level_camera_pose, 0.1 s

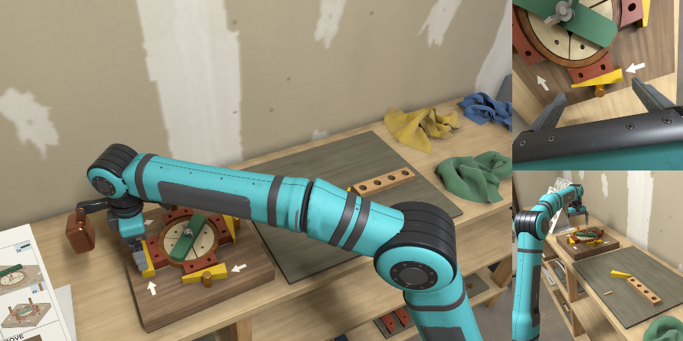R -270 742 582, 0 100 0, 31 0 -95, 110. Camera 1710, -1 67 75, 100 1 0
R432685396500600500531500405110

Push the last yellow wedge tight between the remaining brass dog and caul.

R438679398500600500528500404110
